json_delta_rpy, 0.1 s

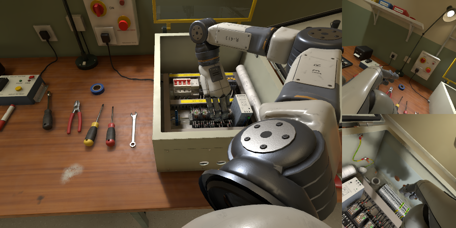R 259 -457 921, 3 -13 -99, -88 47 -9, 96, tips 15 -12 123, 21 106 124, 4 106 125, -13 107 122, -28 104 102. L 415 84 1092, 3 -91 -42, -99 3 -14, 96, tips 15 12 123, 21 -106 124, 4 -106 125, -13 -107 122, -28 -104 102. Camera 91 -56 1374, 42 -45 -79, -74 -68 0

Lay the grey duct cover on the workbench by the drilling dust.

{"right": {"position": {"x": 6.7, "y": 5.5, "z": -1.5}, "rotation": {"roll": 1.2, "pitch": 0.6, "yaw": -1.9}}}
